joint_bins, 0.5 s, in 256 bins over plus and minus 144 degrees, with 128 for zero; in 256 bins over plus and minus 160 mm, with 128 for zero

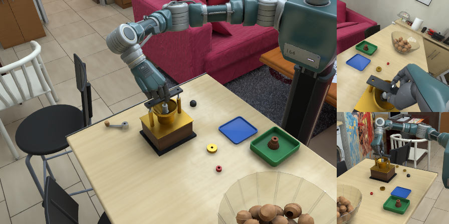R joints 88 44 -75 67 121 -93 -50, 568 -183 183, -26 2 -97, 13 99 -1, 9, tips 14 30 124, 15 64 125, 7 45 63, -10 43 56, -22 41 51. Torso joints 679. Camera 1013 424 796, -45 -59 -67, -76 65 -7

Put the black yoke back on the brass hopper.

128 128 128 128 127 128 129 0 128 128 128 128 128 128 128 128 128 128 128 128 128 128 128 128
